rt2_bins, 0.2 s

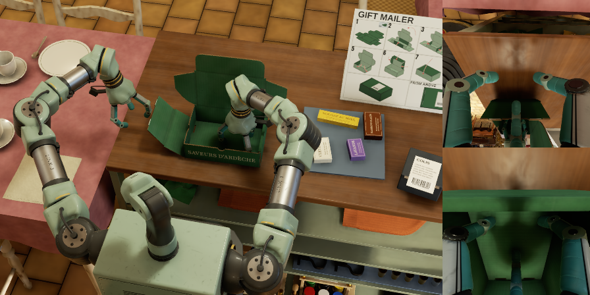R 589 -63 17, -1 0 -100, -88 48 1, 81, tips 0 -48 147, 43 24 146, -43 24 146. L 586 276 81, 1 -27 -96, 85 51 -13, 66, tips 0 40 143, 36 -21 143, -35 -20 143. Base. Camera -602 -294 1555, 60 15 -79, 21 -98 -3

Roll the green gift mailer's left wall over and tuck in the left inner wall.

0 128 128 128 128 128 128 136 128 128 128 127 128 128 128 128 128 128 106 139 122 128 128 137 128 129 128 128 128 128 128 128 128 128 128 128
